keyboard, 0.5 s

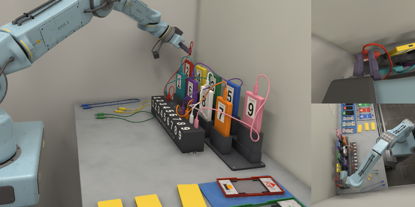R 130 184 1259, 79 59 16, 20 0 -98, 11. Base. Camera 1212, 1 31 95, 100 -3 0

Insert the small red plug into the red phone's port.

> d1 f2 s1 x11
